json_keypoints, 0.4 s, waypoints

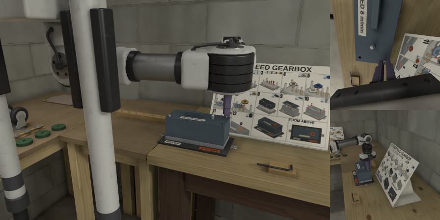R 625 -295 117, 1 0 -100, 92 38 1, 8. Base. Camera -237 -459 399, 86 41 -31, 42 -91 -1
{"arm": {"points": [624.5, -294.9, 237.2, 612.6, -300.0, 117.1, 638.3, -289.3, 117.3]}, "base": [0.0, 0.0, 0.000]}

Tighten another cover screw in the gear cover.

{"arm": {"points": [624.7, -294.9, 235.1, 616.0, -298.6, 115.0, 634.9, -290.6, 115.2]}}
